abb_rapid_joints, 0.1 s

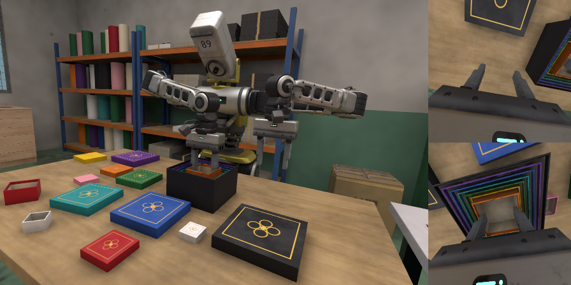R joints 100 -13 -105 70 -74 77 -101, 405 135 885, 0 0 -100, 0 -100 0, 57. L joints 92 77 -84 120 94 -97 42, 360 331 938, 0 1 -100, 0 -100 -1, 61. Torso joints 353. Base. Camera 951 453 1097, -87 -46 -19, -47 88 5
T_ROB_R: MoveAbsJ [100.1,-12.7,-105.4,69.5,-74.2,77.4,-100.8], vmax, fine, tool0;
T_ROB_R: g_MoveTo 57.1;
T_ROB_L: MoveAbsJ [91.5,77.3,-83.6,119.6,93.8,-96.7,42.5], vmax, fine, tool0;
T_ROB_L: g_MoveTo 60.6;
Set_torso [353.1];
Set_base [0.0,0.0,0.0];

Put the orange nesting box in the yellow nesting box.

T_ROB_R: MoveAbsJ [98.4,-12.9,-106.6,69.4,-75.4,75.8,-100.6], vmax, fine, tool0;
T_ROB_R: g_MoveTo 61.3;
Set_base [-0.2,0.0,0.0];
